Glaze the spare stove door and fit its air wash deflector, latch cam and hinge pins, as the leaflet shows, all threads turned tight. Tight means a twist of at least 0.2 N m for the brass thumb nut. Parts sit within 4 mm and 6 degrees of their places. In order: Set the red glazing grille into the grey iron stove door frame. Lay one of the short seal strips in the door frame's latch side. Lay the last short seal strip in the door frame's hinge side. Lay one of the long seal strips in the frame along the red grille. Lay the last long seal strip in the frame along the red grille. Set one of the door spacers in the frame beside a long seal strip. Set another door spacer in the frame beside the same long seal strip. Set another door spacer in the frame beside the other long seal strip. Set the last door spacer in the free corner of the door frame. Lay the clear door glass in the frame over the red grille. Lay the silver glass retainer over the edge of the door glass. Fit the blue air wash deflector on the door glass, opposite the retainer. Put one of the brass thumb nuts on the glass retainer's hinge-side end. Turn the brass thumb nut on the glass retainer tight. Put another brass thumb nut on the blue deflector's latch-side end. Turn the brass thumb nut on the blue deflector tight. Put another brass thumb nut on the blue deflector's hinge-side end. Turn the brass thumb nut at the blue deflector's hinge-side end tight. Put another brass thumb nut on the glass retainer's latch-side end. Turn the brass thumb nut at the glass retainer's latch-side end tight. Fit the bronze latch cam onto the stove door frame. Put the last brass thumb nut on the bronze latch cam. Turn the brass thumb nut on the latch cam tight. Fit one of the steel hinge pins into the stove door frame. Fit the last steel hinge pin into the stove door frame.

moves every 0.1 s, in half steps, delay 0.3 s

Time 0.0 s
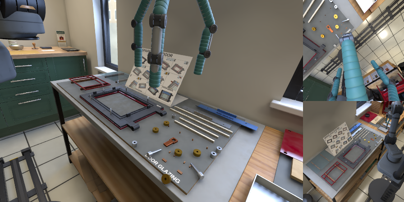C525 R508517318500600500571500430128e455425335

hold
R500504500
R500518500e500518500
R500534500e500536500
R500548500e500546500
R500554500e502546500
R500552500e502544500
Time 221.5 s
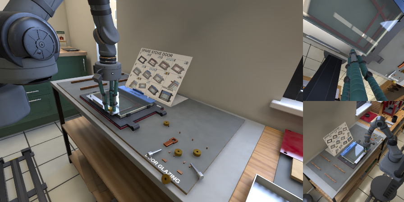C525 R460580396500600499594500534023e452453373

R500500502502612500500
R500500502500612500500
R500500502500612500500e500502496
R500500502502610500500
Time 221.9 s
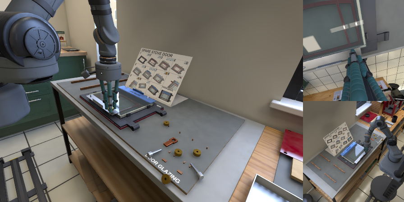C525 R460580396500600500593500463023e452452374

R500500502502610500500
R500500502500612500500
R500500502500614500500
R500500502500612500500
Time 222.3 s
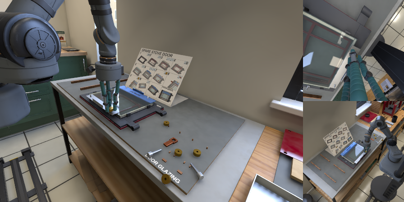C525 R460580396500600500526500403023e452452374

R500500502500612500500
R500500502500610500500
R500500500500612500500
R500500500500612500500
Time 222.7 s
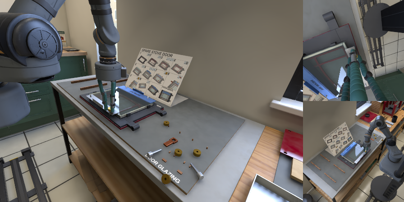C525 R460580396500600500446500416023e452452375

R500500500500612500500
R500500500500596500510
R500500500500520500509
R500500500500436500500
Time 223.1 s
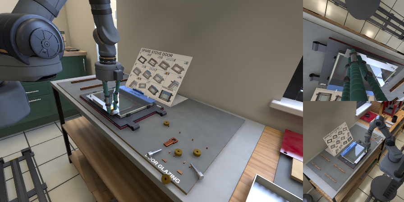C525 R460580396500600500401500484023e452451377

R500500498500396500500
R500500498500388500500
R500500500500388500500e499504488
R500500500500388500500
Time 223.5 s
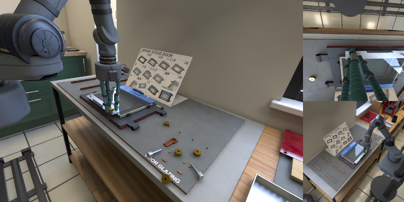C525 R460580396500600500402500480032e452451376

R500500500500388500500
R500498502500388500500
R500500500500390500500
R500500500500390500500
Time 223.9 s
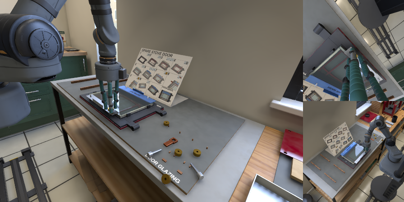C525 R460580396500600500449500414032e452452375

R500500498500388500500
R500500500500388500500
R500500500500388500500
R500500500500388500500
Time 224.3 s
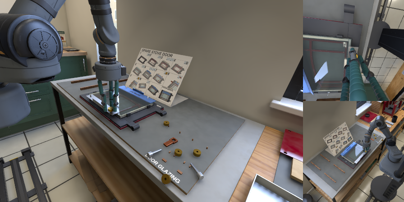C525 R460580396500600500529500404032e452452374

R500500500500390500500
R500500500498390500500
R500500500498388500500
R500500500500388500500
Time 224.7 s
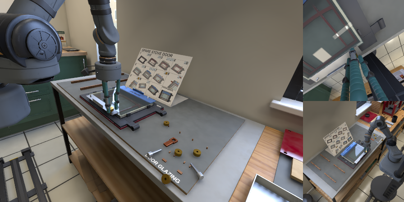C525 R460580396500600500590500457032e452452373

R500500500500390500500
R500500500500390500500
R500500500500388500500
R500500500500388500500e499504492
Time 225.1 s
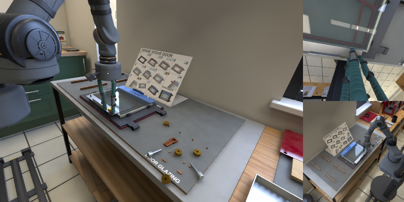C525 R460580396500600500593500537032e451453373

R500500500500388500500
R500500500498390500500
R500500502500388500500
R500500502500388500500
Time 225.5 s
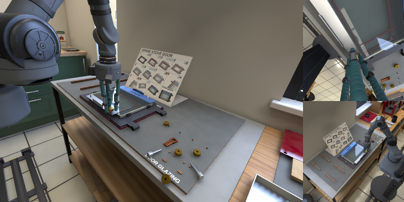C525 R460580396500600500535500594032e451453372

R500500498500390500500
R500500500500396500500
R500500500500434500500
R500500500500476500500
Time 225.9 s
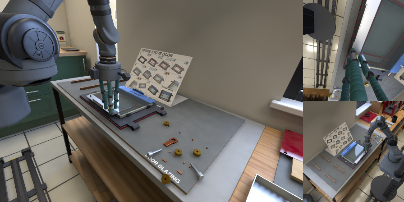C525 R460580396500600500455500589032e451453372

hold
hold
R502500500500548500484
R502500502500592500500
